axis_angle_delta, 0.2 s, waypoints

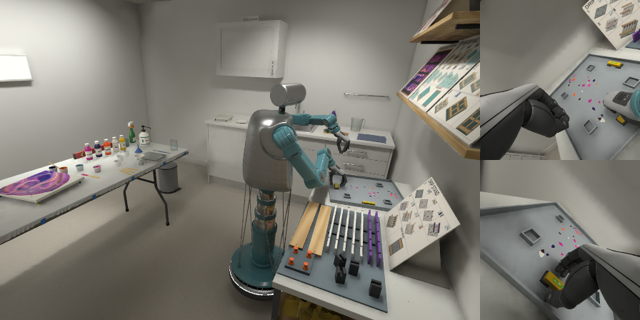R 448 53 27, 0 0 -100, 98 -22 0, 42, tips 15 18 125, 22 76 125, 4 75 126. L 483 159 212, 0 0 -100, -95 32 0, 0, tips 14 -42 123, 21 -50 125, 4 -49 124. Base. Camera -107 -1458 738, -5 93 -36, 100 6 3

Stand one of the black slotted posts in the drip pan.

right position: 0.2 -0.6 2.4; rotation: -0.58 0.57 -0.58 0.1; gripper: 4.3; thumb: 0.0 0.0 0.0; index: 0.0 0.0 0.0; middle: 0.0 0.0 0.0
left position: 0.0 0.0 0.1; rotation: -0.44 0.39 0.81 0.3; gripper: 0.1; thumb: 0.2 -1.1 -0.4; index: -0.1 0.9 -0.4; middle: 0.0 0.3 -0.1
base: -0.1 0.0 0.0
